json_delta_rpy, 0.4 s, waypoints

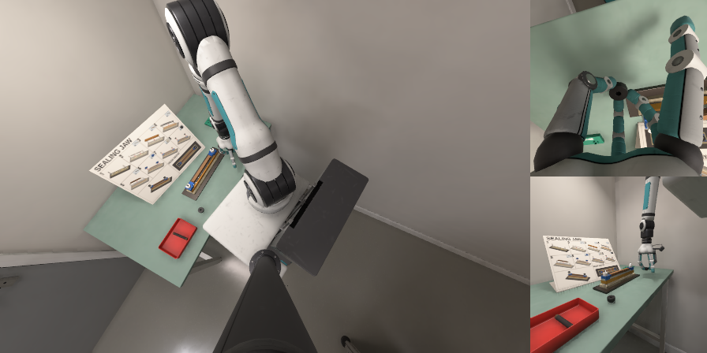R 419 -147 61, 0 0 -100, 83 56 0, 24, tips 0 -20 146, 98 -32 141, 12 16 146, -12 16 147, -95 -31 143. Base. Camera -25 140 927, 21 -29 -93, -81 -59 0

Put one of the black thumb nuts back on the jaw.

{"arm": {"position": {"x": 30.8, "y": 24.8, "z": 34.7}, "rotation": {"roll": 0.0, "pitch": 0.2, "yaw": 48.9}, "grip": 0.05, "thumb": {"thumb_x": 0.0, "thumb_y": 8.5, "thumb_z": -4.0}, "index": {"index_x": -6.6, "index_y": 2.3, "index_z": 2.8}, "middle": {"middle_x": -6.0, "middle_y": -6.0, "middle_z": -4.0}, "ring": {"ring_x": 5.3, "ring_y": -7.3, "ring_z": -3.9}, "little": {"little_x": 1.2, "little_y": 0.3, "little_z": 0.8}}, "base": {"forward": -0.1, "left": 0.0, "turn_left": 0.0}}
